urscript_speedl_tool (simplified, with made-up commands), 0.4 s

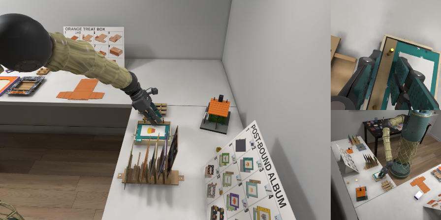R -52 681 783, 49 87 -2, -5 0 -100, 26. Base. Camera 1603, -1 63 78, 100 1 0

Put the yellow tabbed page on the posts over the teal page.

speedl(in_tool([0.049, 0.027, -0.094, 0.03, 0.01, -0.05]), a=5)
rq_move(109)
set_base([0.000, 0.000, 0.000])
